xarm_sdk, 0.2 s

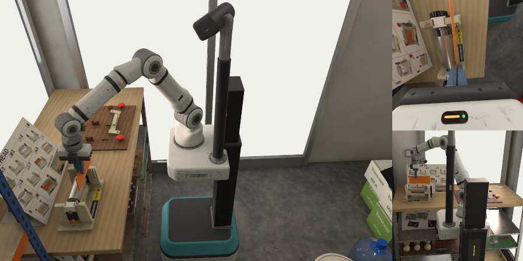R 494 371 229, 2 2 -100, -100 2 -2, 2. Base. Camera 84 1231 1099, -4 -78 -62, -100 4 1
arm.set_servo_cartesian([494.3, 370.9, 228.9, -178.7, 1.0, -91.2])
arm.set_gripper_position(14)
base.move(0.0, 0.0, 0.0)

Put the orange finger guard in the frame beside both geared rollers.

arm.set_servo_cartesian([489.4, 391.6, 212.4, -180.4, 0.0, -88.9])
arm.set_gripper_position(1)
base.move(-0.1, 0.0, 0.0)
